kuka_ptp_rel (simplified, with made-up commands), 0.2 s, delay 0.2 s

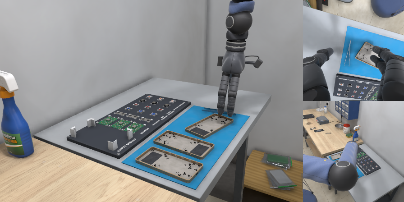R joints 112 50 -123 122 -68 1 48, 647 -291 56, 5 2 -100, -36 93 0, 113, tips 0 -71 177, 15 65 178, -15 64 178. Torso joints 690. Base. Camera 231 508 407, 65 -67 -36, -73 -69 -4

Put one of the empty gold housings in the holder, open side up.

PTP_REL {A1 0.09, A2 -1.01, A3 -0.13, A4 0.04, A5 0.58, A6 0.30, A7 -4.19}
GRIP(82.8)
SET_thumb({thumb_x 0.0, thumb_y 5.8, thumb_z -0.1})
SET_index({index_x 0.0, index_y -8.0, index_z -0.1})
SET_middle({middle_x 0.0, middle_y -8.0, middle_z -0.1})
